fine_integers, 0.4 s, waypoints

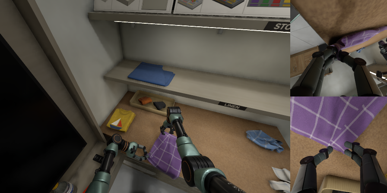R 568 -165 864, 0 4 -100, -5 100 4, 28, tips 0 -23 145, 12 22 147, -12 22 147. L 410 -7 850, -11 -80 -59, 85 -39 37, 0, tips 0 1 144, 12 -3 148, -12 -1 146. Base. Head 0 42. Camera 138 0 1619, 74 0 -67, 0 -100 0
56789,-16464,86404,748,-31365,-554,2838,0,-2335,14522,1152,2214,14652,-1152,2212,14658,40971,-715,84981,20251,10578,-6759,0,0,94,14418,1151,-329,14811,-1152,-74,14606,0,0,0,13,7344

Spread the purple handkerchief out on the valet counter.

56796,-16364,85035,737,-31372,-558,2849,0,-2342,14519,1151,2223,14647,-1151,2174,14689,40946,-717,84996,20265,10588,-6745,0,0,-2222,12931,1151,1962,13497,-1152,1767,13523,-15,25,-3,13,7349
